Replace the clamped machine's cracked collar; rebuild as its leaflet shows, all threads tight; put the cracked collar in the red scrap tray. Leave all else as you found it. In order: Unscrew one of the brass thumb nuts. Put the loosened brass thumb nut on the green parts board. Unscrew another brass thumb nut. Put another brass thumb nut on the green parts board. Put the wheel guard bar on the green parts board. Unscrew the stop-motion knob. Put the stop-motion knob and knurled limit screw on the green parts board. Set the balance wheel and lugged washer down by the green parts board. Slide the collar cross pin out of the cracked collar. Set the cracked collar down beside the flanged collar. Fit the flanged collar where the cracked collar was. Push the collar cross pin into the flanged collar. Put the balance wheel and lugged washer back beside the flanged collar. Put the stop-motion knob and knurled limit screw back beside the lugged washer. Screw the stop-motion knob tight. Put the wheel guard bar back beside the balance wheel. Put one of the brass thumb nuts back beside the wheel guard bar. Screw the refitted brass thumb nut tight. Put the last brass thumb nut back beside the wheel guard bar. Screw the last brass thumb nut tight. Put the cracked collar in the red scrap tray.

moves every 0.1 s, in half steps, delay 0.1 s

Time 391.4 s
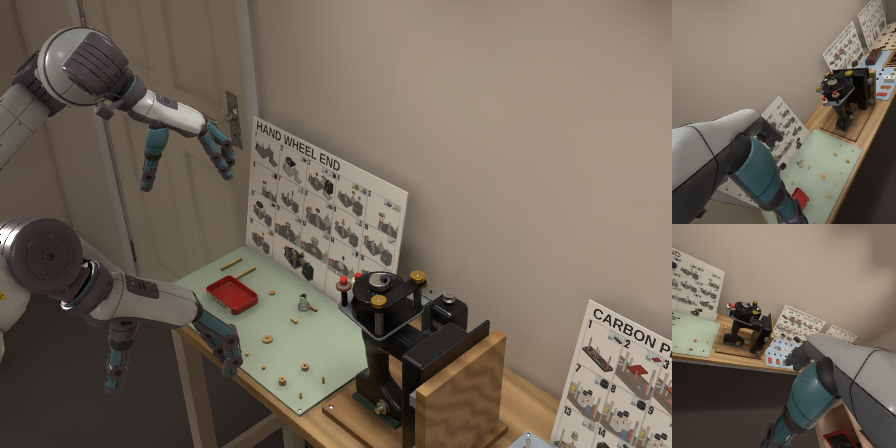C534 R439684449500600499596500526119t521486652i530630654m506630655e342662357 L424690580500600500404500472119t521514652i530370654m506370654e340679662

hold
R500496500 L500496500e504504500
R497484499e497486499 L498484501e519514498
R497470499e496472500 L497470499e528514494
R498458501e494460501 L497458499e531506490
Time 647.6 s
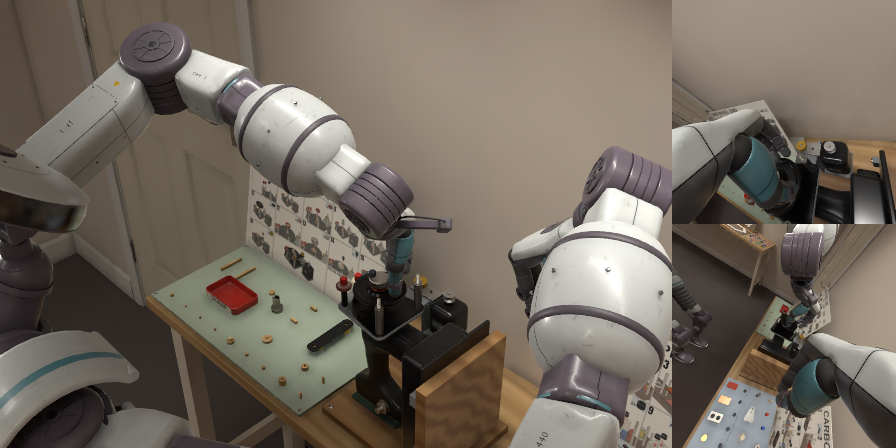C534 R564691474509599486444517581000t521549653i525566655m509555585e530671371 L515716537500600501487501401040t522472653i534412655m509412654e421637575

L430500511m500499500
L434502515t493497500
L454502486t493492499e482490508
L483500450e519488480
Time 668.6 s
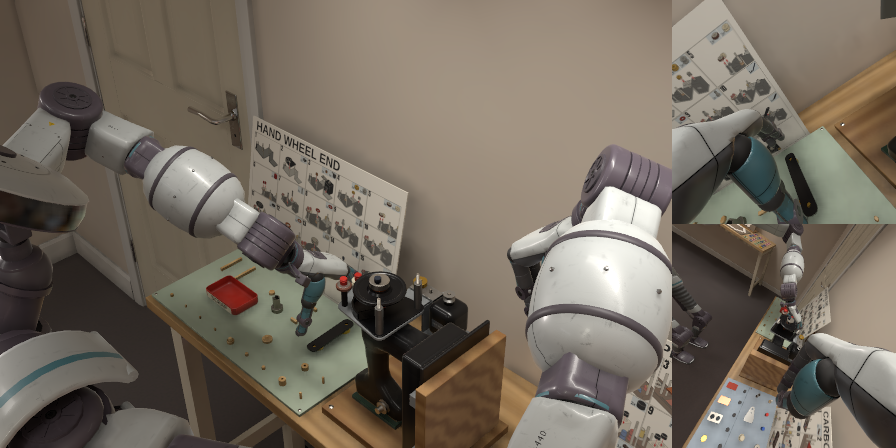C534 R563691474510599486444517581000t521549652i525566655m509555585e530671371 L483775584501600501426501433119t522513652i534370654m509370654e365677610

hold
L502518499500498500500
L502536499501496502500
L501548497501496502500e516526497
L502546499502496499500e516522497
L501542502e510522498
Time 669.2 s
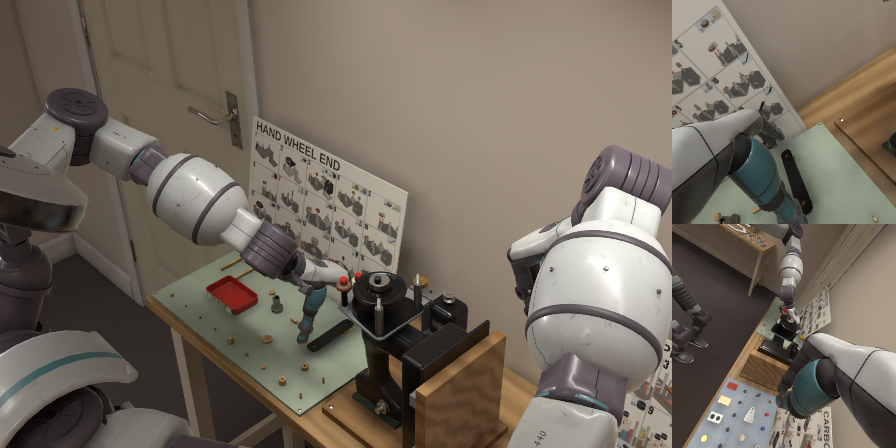C534 R563691474510599486444517581000t521549652i525566655m509555585e530671371 L484780583500600501427501431119t522513652i534370654m509370654e367680609

L497538499500498500500e508522498
L502522499e508510498
L499518498e506508499
Le500506500
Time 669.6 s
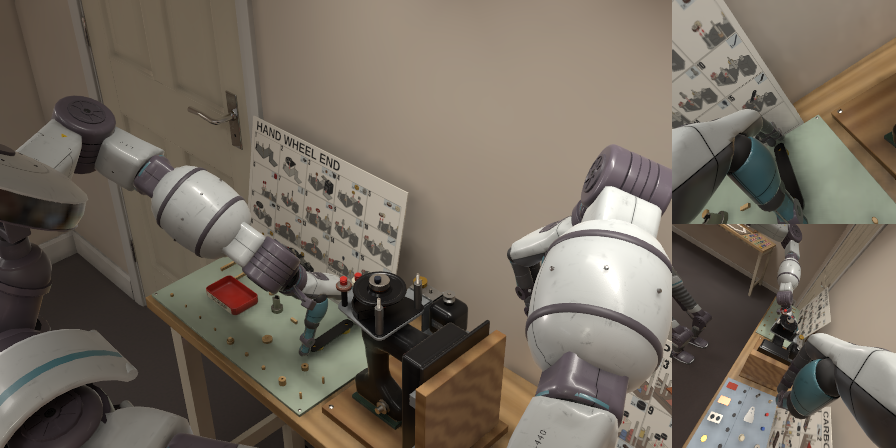C534 R563691474510599486444517581000t521549652i525566655m509555585e530671371 L484788583501600501428501430119t522513652i534370654m509370654e370684609

L501502502
hold
Lt500499500i500504501m500502500
Lt500496501i500508501m500505500
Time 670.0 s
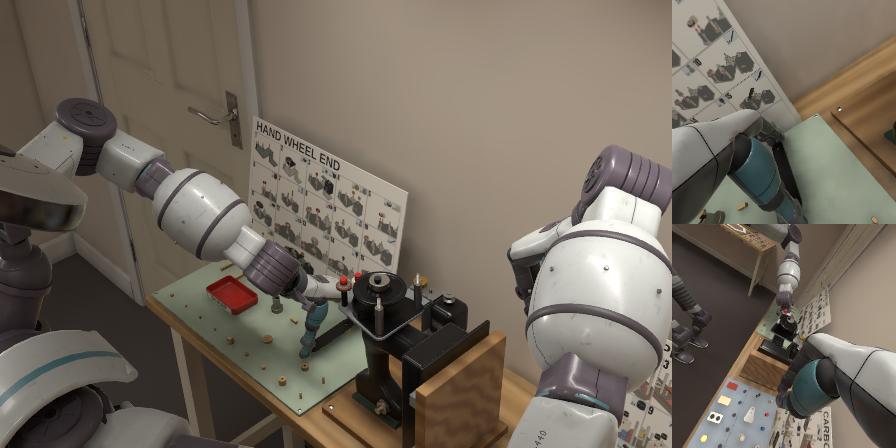C534 R563691474510599486444517581000t521549652i525566655m509555585e530671371 L484789583501600501428501430119t522513652i534370654m509370654e370685609

Lt500494501m500505500
Lt500496501i500505500m500505500
Lt499495501i499500500m500501500
Lt500492502i499501501m500503501
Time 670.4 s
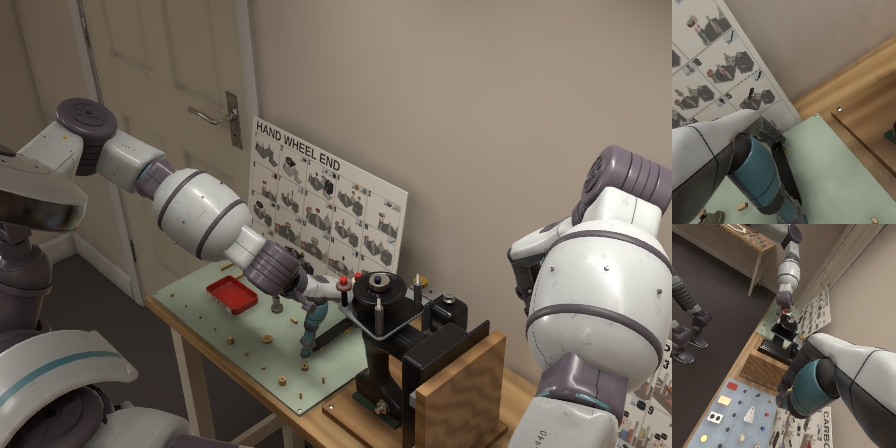C534 R563691474510599486444517581000t521549652i525566655m509555585e530671371 L484789583501600501428501430115t522511652i534378654m509374654e370685609

Lt500488503i500503501m500504501
Lt500490502i500505501
Lm501506500
L500500500
L500498500
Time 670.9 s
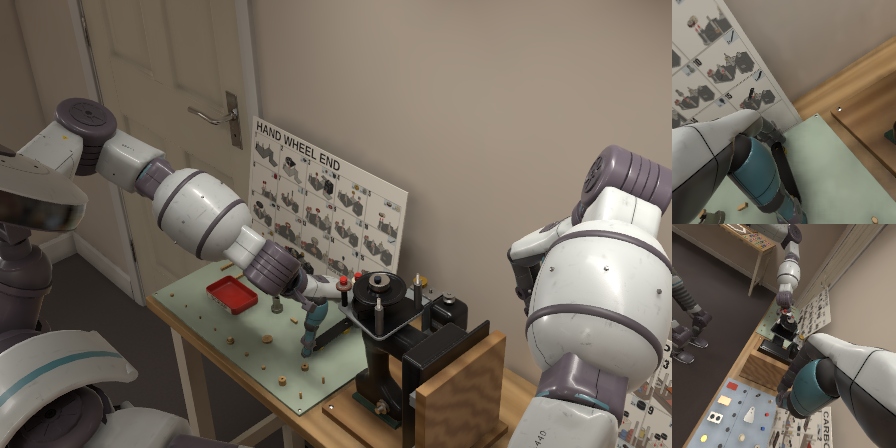C534 R563691474510599486444517581000t521549652i525566655m509555585e530671371 L484789583501600501428501430113t522509653i534377655m509373654e370685609

L500494500
L500492500
L500494500
L500496500
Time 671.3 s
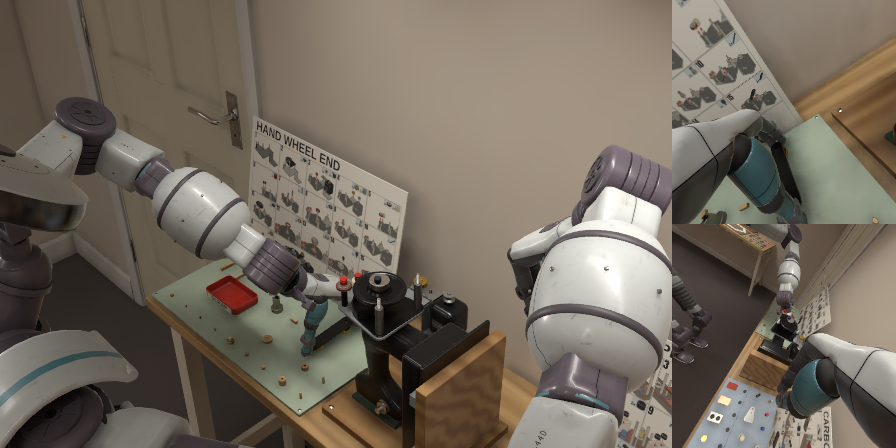C534 R563691474510599486444517581000t521549652i525566655m509555585e530671371 L484788584501600501428501430113t522509653i534378655m509373654e369684609

hold
hold
hold
L499482498
L499462498
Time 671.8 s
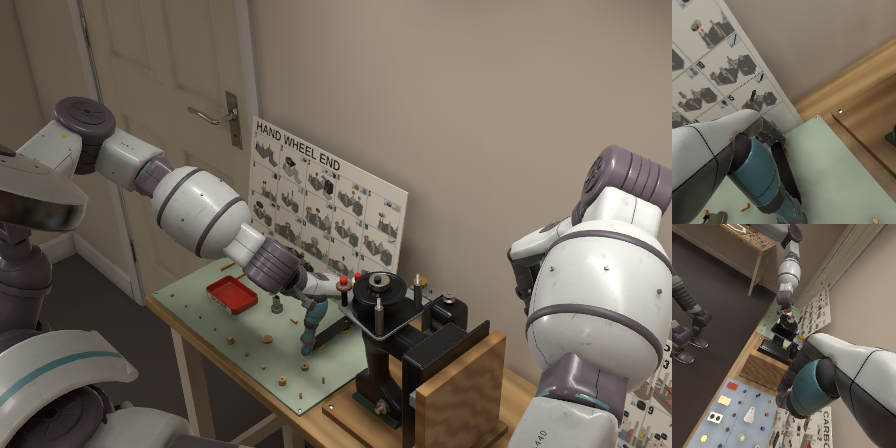C534 R563691474510599486444517581000t521549652i525566655m509555585e530671371 L484787584501600501428501430113t522509653i534378655m509373654e369684609

L499438498e490460502
L498424496e486454502
L498406496e485444500
L497396493e482442500
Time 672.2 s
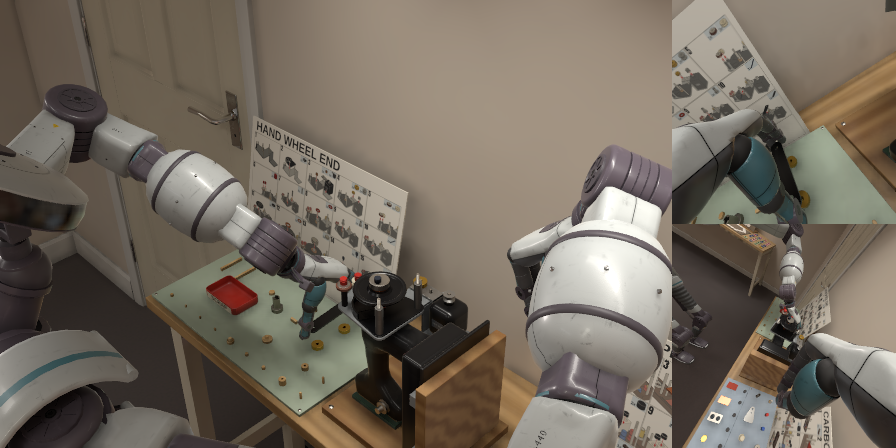C534 R563691474510599486444517581000t521549652i525566655m509555585e530671371 L484774583501600501429502430113t522509653i534378655m509373654e367678609

L497392493e478438499
L498390492500502500500e477440498
L498388492e480442496
Re502502499 L496392491e482446495
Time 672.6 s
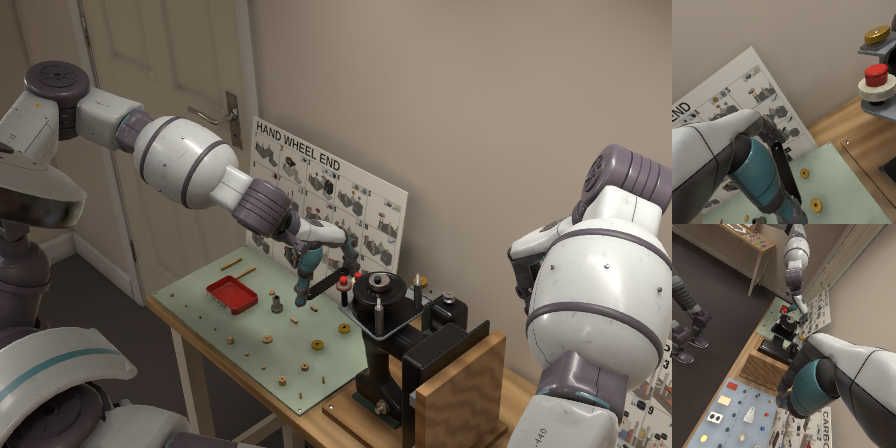C534 R563691474510599486444517581000t521549652i525566655m509555585e530670371 L483752581502600501428502431113t522509653i534378655m509373654e363666609

L498392490e481444493
L498388492499502503500e484442490
L498390490e486444489
L501388488e490450489
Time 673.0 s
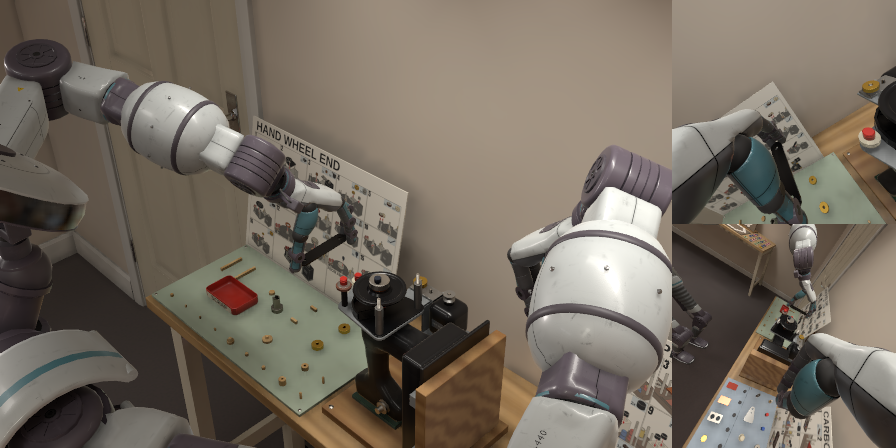C534 R563691474510599486444517581000t521549652i525566655m509555585e530671371 L482729580501600501427501431113t522509653i534378655m509373654e359655608

L509394476e503452488
L518404463e521450484
L533422443500502500500e544446477
L543440427
